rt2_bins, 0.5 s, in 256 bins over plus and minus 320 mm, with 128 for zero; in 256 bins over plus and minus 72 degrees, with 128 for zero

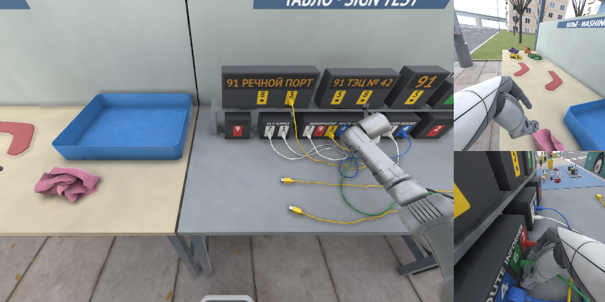R 783 -590 857, 62 14 -77, -4 -98 -21, 1, tips 18 37 122, 20 59 122, 7 49 68, -11 47 61. L 446 639 1046, 65 0 -76, 0 -100 0, 15, tips 15 -28 134, 16 -73 136, 7 -47 80, -11 -43 71. Base. Head 0 46. Camera 133 0 1435, 69 0 -72, 0 -100 0

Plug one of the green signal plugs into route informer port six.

0 132 129 128 128 128 128 255 129 128 128 128 128 128 128 128 128 128 128 128 128 128 128 128 128 128 217 128 128 128 128 128 128 128 128 128 128 128 128 128 128 128 128 128
